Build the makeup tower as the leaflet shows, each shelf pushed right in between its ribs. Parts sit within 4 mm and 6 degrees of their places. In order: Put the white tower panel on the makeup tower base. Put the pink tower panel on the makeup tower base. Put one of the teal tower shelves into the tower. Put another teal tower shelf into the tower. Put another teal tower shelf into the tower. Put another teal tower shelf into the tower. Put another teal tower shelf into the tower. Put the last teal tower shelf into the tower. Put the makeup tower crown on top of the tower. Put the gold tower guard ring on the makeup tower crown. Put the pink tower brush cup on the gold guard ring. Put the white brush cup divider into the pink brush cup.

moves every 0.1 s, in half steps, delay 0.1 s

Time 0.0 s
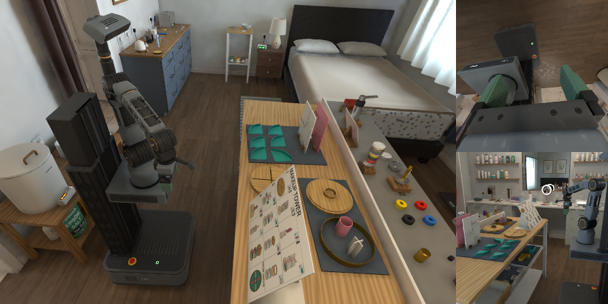C540 R450679417501600500496500400094e394609478

hold
R500496500
R500488500e500488500
R500474500e500472500
R500462500e500458500
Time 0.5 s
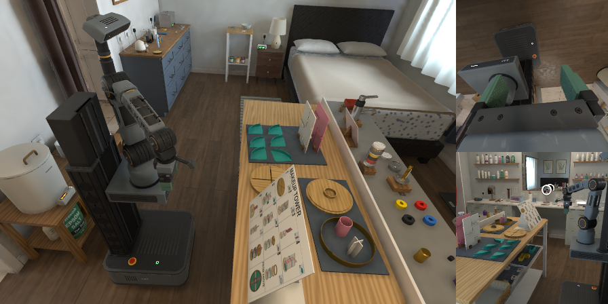C540 R450676417501600500496500400094e394607478

R500452500e500456500
R500446500e499456502
R500446500e499456502
R500452500e500456500
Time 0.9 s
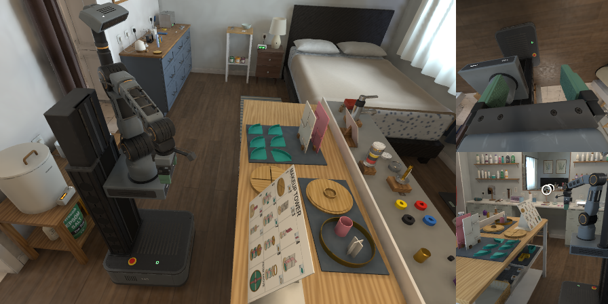C540 R450667417501600500496500400094e394600478

R500456500e500456500
R500458500e500456500
R500458500e500456500
R500458500e501456498
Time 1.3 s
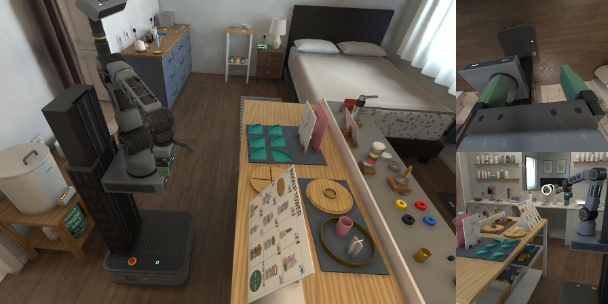C540 R450656417501600500496500400094e394588478

R500458500e501456498
R500456500e500456500
R500456500e500456500
R500456500e500456500
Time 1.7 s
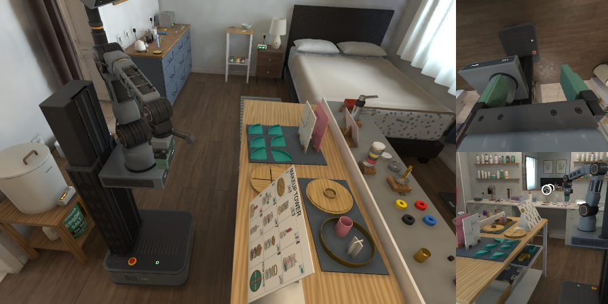C540 R450648417501600500496500400094e394581478

R500458500e501456498
R500462500e501456498
R500472500e502458497
R500484500e502474497
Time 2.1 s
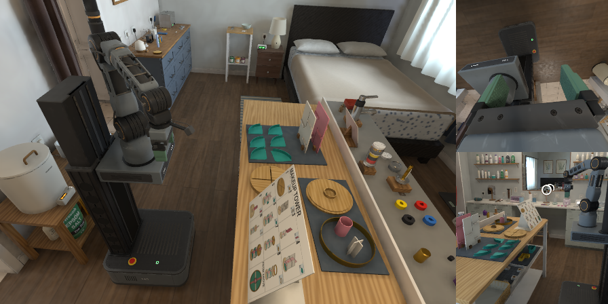C540 R450640417501600500496500400094e394572478

hold
hold
hold
hold
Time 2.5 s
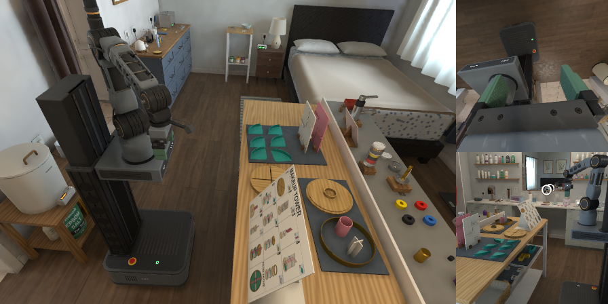C540 R450639417501600500496500400094e394569478

hold
B500500504
B500500515
B500500531
R502500501 B500500547
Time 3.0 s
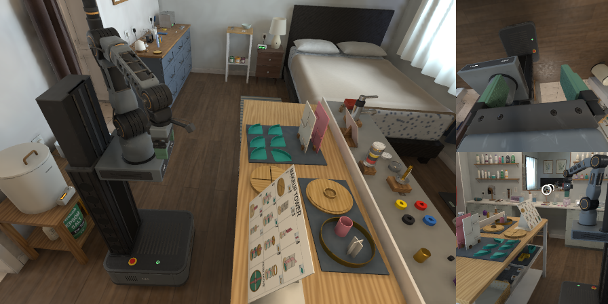C540 R451639418501600501498501400094e394569478

B500500560
B499500569
B499500573
B499500575
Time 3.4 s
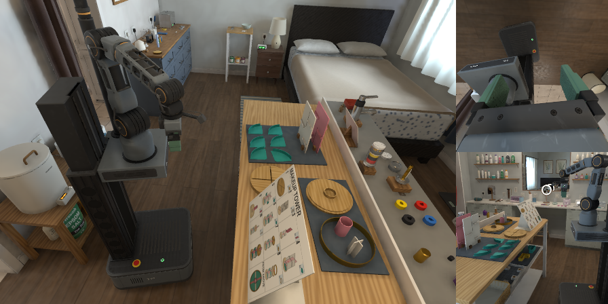C540 R459639432501600501519500402094e391569478

B500500574
B500500570
B500500562
B500500550
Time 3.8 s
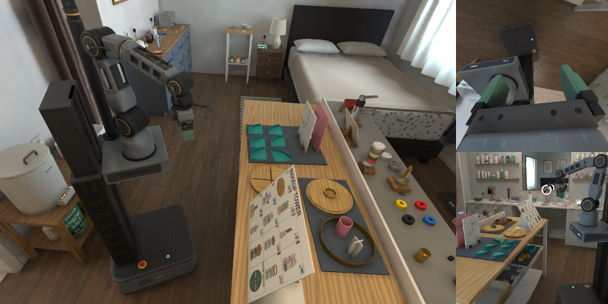C540 R465639446500600501536500407094e390569479

B500500535
B500500520
B502500509
R499500497 B511500512
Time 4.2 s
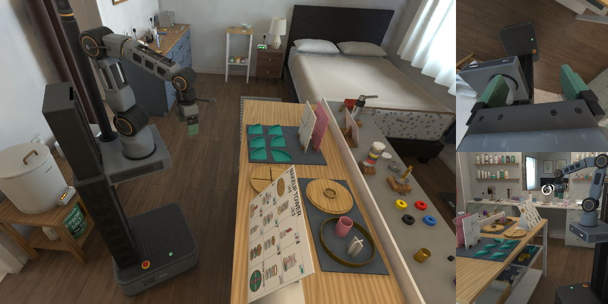C540 R466639453500600501545500411094e389569479

R501500498 B524500524
R505500503 B538501541
B549502554
B557503563
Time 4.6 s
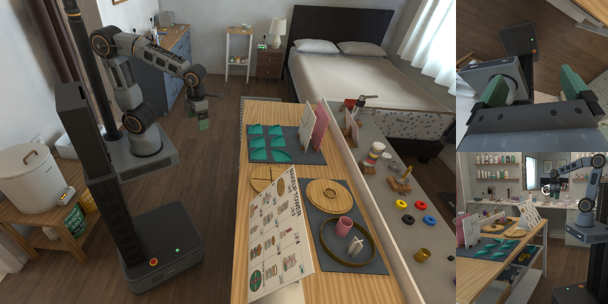C540 R480639467500600501553501415094e400569486

B563504568
B565504571
B564504568
B560504563
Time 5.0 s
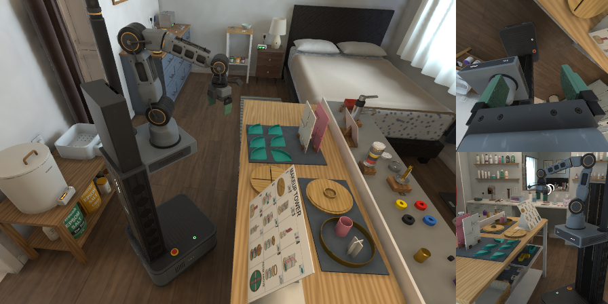C540 R501639500500600501569500428094e418569501

B553503556
B543502545
B531501531
B517501517
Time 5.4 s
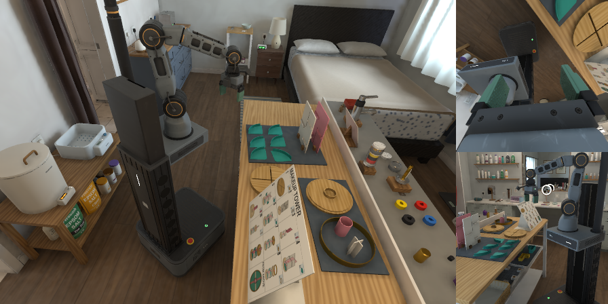C540 R511639524500600501578500438094e429569515

R498500496 B506501503
B502501490
B504501479
B507501468
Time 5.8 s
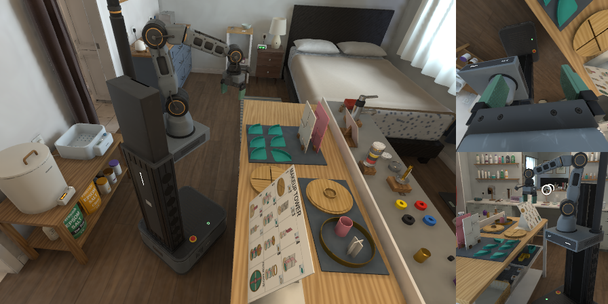C540 R513639524500600501578500437094e431569517

B510500458
R501500498 B512500449
B514500441
B516500433
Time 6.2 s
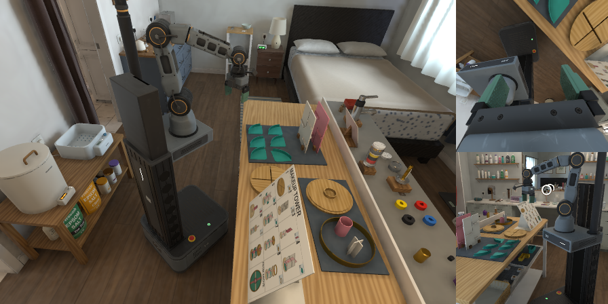C540 R518639517500600501568500427094e436569521

B518499425
B520499419
R501500498 B521499415
B521499414
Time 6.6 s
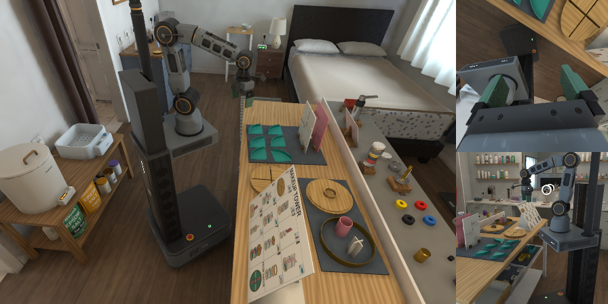C540 R524639505500600501551500414094e444569526

B521499411
B521498411
B521498412
B520498416
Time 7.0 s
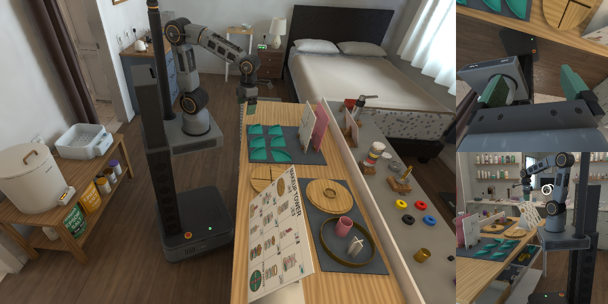C540 R527639491501600501532500405094e452569528

B519499422
B517499429
B516499436
B514499443
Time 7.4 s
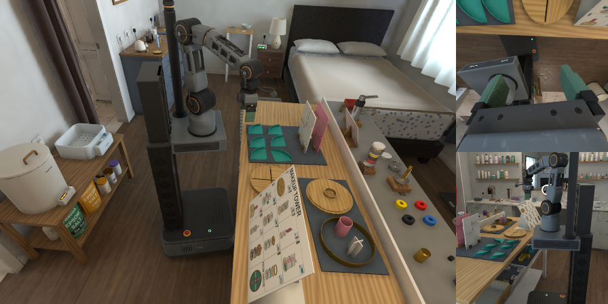C540 R527639476501600501509500400094e464569530

B512499453
B509499463
R501500503 B506500475
B504500486
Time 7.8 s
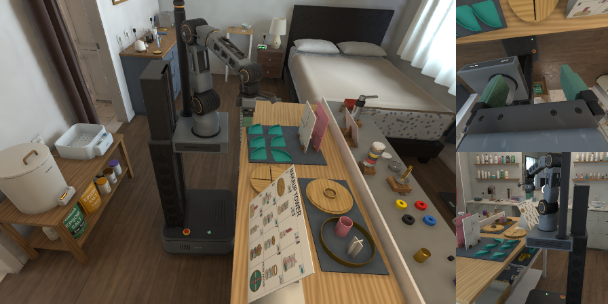C540 R526639469501600500498500400094e469569529

hold
hold
hold
R514502512500506500460 B500500500
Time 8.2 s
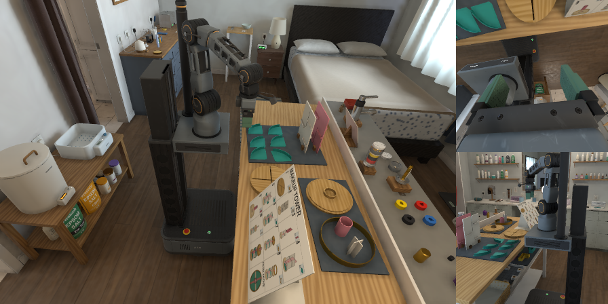C540 R526639469501600500496500400094e470569529

R534504525500516500460
R557508540500526500460
R573510553500532500460
R585512561500536500460
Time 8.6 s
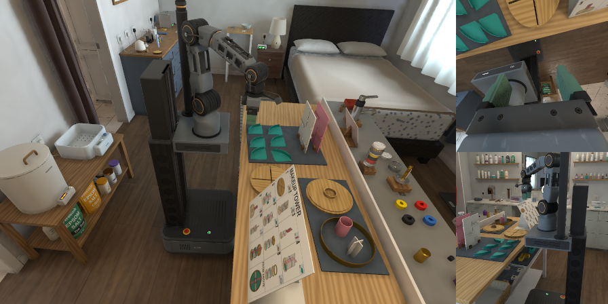C540 R536640476500600500480500402074e471568525

R588512563501538498462
R588510563499540497500
R587512565499540497500
R588512566501540498500
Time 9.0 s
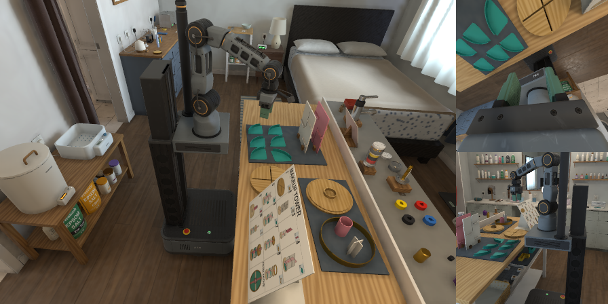C540 R553642490500600500454500411038e478568519

R590512564501540498500
R590512564501540498500
R588512563501540498500
R588512563501540498500
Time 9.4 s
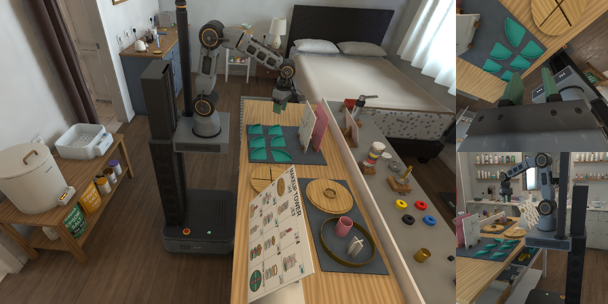C540 R569645502500600500433500426036e488568517

R588510563501538498500
R590510564501538498500
R590512564501540498500
R588514563501540498500
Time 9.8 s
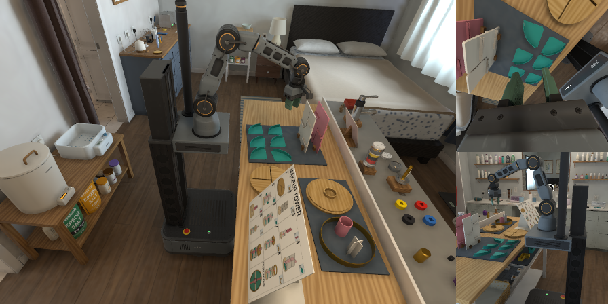C540 R587647515500600500415500447036e504572517

R590514564501540498500
R588514563501540498500
R590516564501540498500
R588516563501540498500
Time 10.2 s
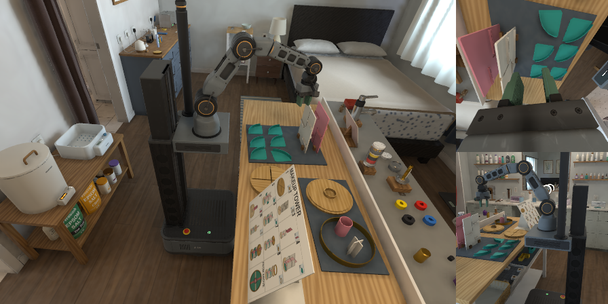C540 R605650529500600500404500473036e520579521

R586518562499538497500
R576526552498532499500
R559536541500526500500
R535540523501516498500
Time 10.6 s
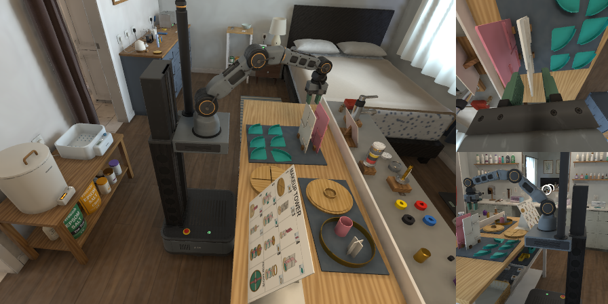C540 R622655542500600500400500500036e539596528

R514538507
R503524499
R501512498
R500504500
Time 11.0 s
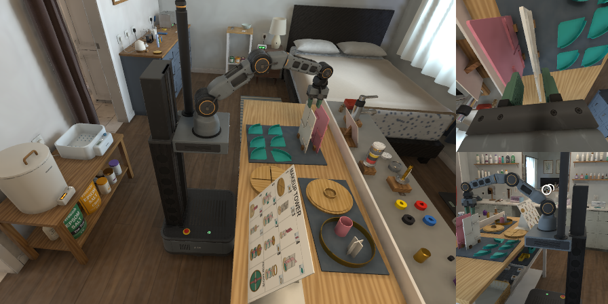C540 R624661543501600500400501503036e541599528

R500502500
hold
hold
hold
R497510505
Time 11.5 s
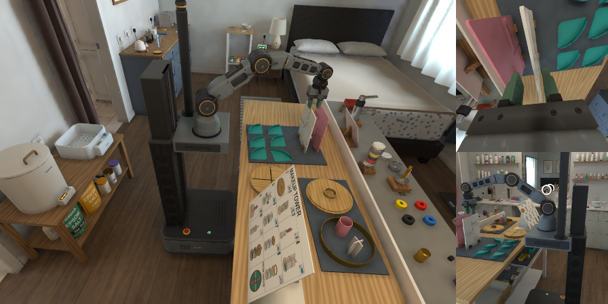C540 R624661543501600500400501503036e541599528

R493522507
R494532508502500501500
R497538505
R499544502
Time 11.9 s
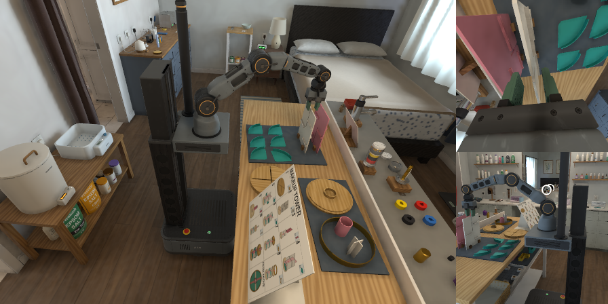C540 R623666545501600501400501503036e541599529

R499544502
R499534502
R499522502
R500510500
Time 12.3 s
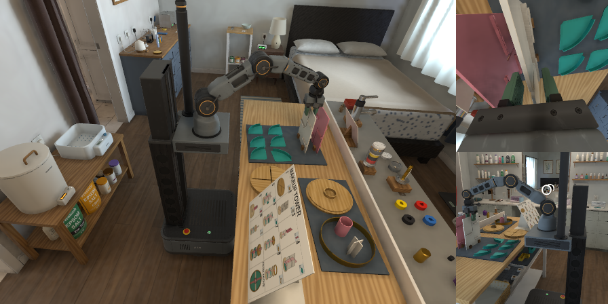C540 R623674545500600501400500503036e543601529

hold
hold
hold
R500500500500500500464
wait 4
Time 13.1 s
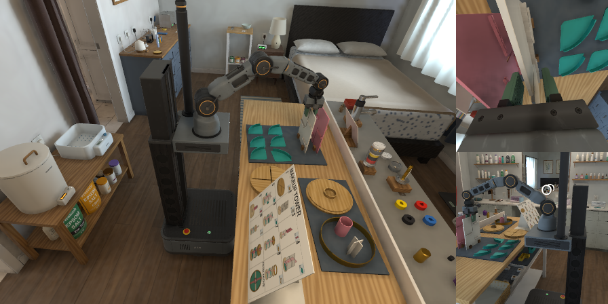C540 R623675545500600501400500503034e543601529

hold
hold
hold
hold
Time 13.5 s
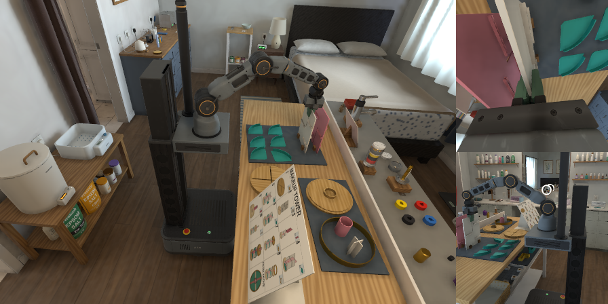C540 R623675545500600501400500503005e543601529

hold
R500490500
R500472500
R499454497
R498440496
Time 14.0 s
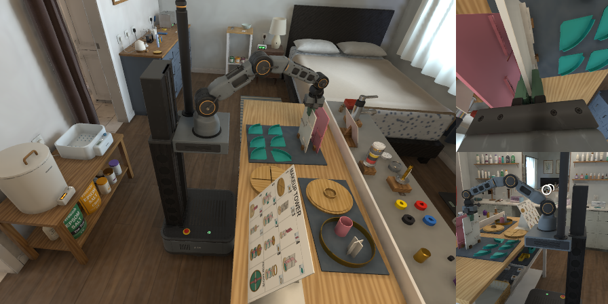C540 R623673545500600501400500503005e542601529

R489444483
R475458465
R457476442500502500500
R444486425
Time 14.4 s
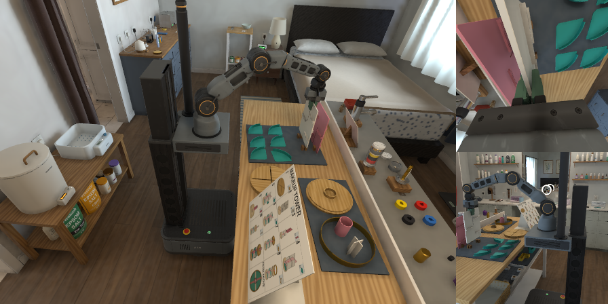C540 R619662540500600501400500503005e536592526

R436490415
R434492411
R434494411499502502500
R436496412
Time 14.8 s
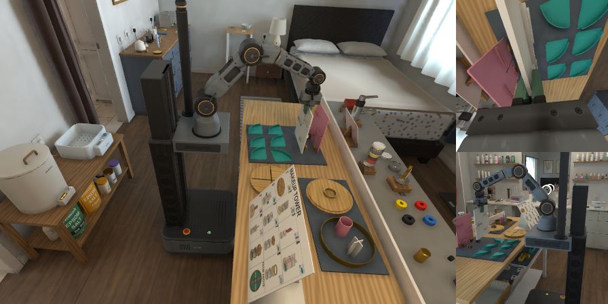C540 R608661524501600501400501504005e528584520

R436498412500502500500
R434496411500502500500
R434496411
R436496412499502502500
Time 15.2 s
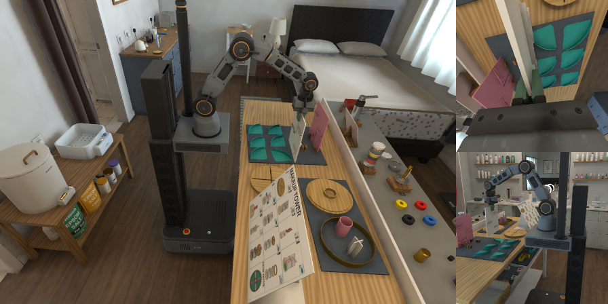C540 R593660503501600501400501505005e515576513

R436496412
R436496412
R436498412500502500500
R436500412
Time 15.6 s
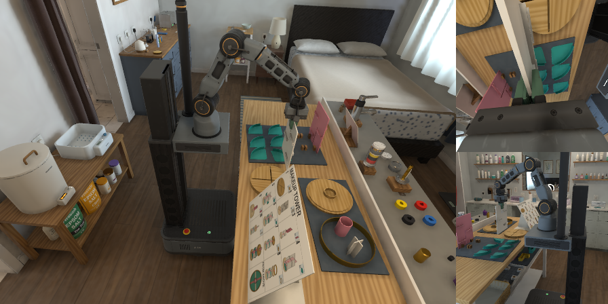C540 R580660485501600501400501506005e507573508

R436500412499502502500
R439500414499502502500
R449510428
R464526450
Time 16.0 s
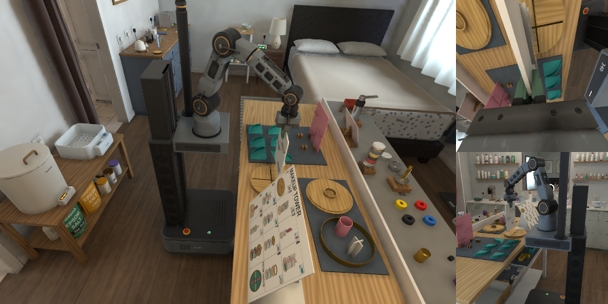C540 R569660469501600501400501507005e503572505

R478538471
R492538487
R499528497
R502516501
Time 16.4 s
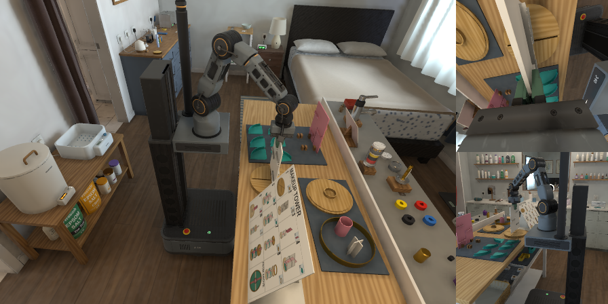C540 R564668461501600500400501508005e504574501

hold
R500500500
hold
hold
hold
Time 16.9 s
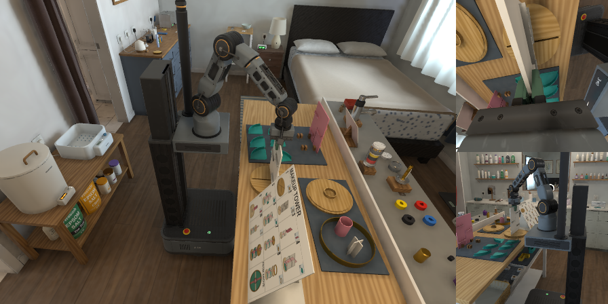C540 R564669461500600500400500508005e505574501

hold
R502500501500504500500
R502502501500506500500
R502504501
R502508501500498500500
R499510502
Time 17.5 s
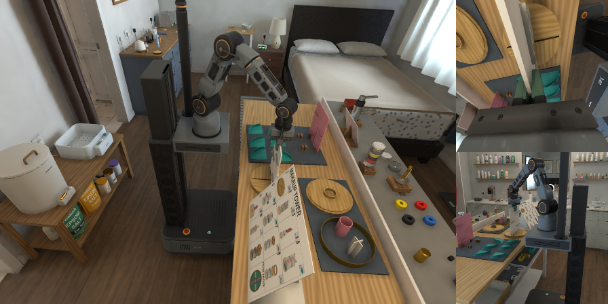C540 R564670462500600500401500510005e505574501

R499512502
R500512500
R500514500
R500514500
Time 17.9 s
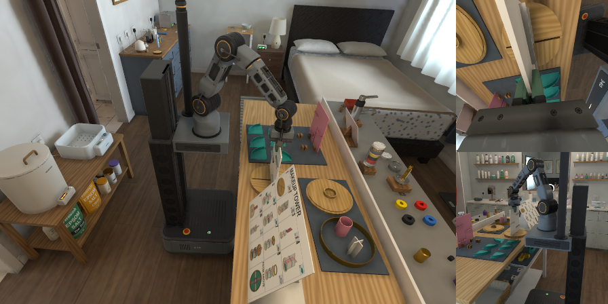C540 R564673462501600500400500509005e507575500

R500512500
hold
hold
R500504500500500500540
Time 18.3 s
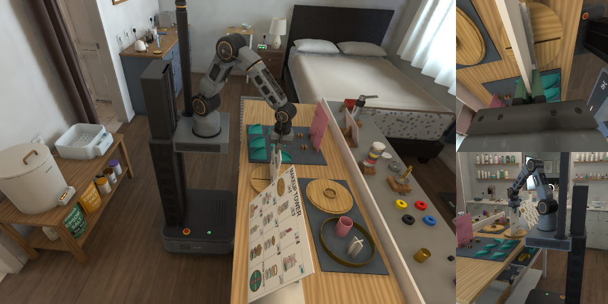C540 R564675462500600500400500509005e507575499

R500504500500500500540
R500504500500500500540
R500504500500500500540
hold
hold
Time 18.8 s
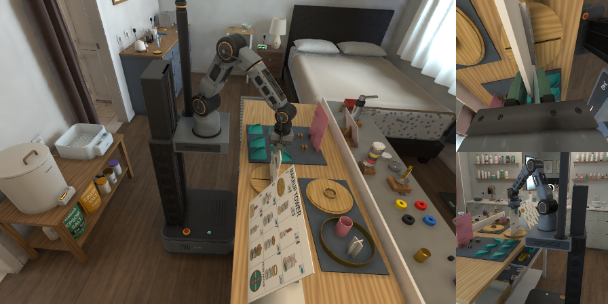C540 R564676462500600500400500509026e508576499

hold
hold
R500496500
R500480500
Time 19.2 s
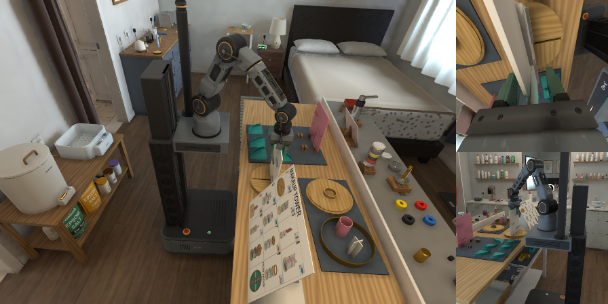C540 R564676462500600500400500509048e507575499

R500460500
R500442500
R502434501
R507438507500490500500
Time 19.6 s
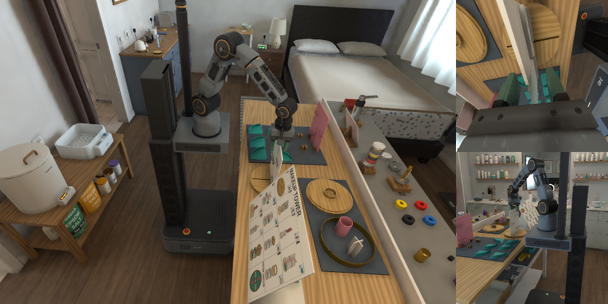C540 R564667462501600500400501509048e503573502

R518448517501478503500
R531466530501462503500
R545484541499448502500
R551492550499438502500
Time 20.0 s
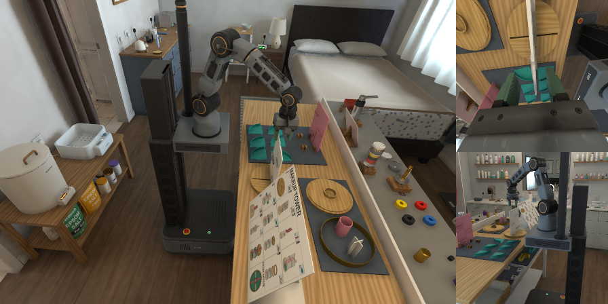C540 R568657465500600500400500494048e502572505

R554494552500434500500
R554496552502432501500
R554496552499432502500
R554496552499432502500
